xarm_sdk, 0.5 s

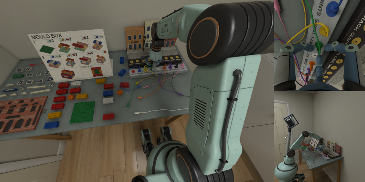R 526 27 54, 0 0 -100, 98 -19 0, 30, tips 0 -23 132, 20 12 132, -20 12 132. Base. Camera 51 202 552, 49 -6 -87, -12 -99 0
arm.set_servo_cartesian([525.8, 27.5, 53.6, -179.8, 0.0, 79.3])
arm.set_gripper_position(179)
arm.move_thumb(0.0, -23.1, 132.4)
arm.move_index(19.8, 11.5, 132.4)
arm.move_middle(-19.8, 11.5, 132.3)
base.move(0.0, 0.0, 0.0)

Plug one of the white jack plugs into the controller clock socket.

arm.set_servo_cartesian([526.1, 27.4, 93.4, -179.8, 0.0, 79.3])
arm.set_gripper_position(178)
arm.move_thumb(0.0, -23.0, 132.4)
arm.move_index(19.8, 11.5, 132.3)
arm.move_middle(-19.7, 11.5, 132.2)
base.move(0.0, 0.1, 0.0)
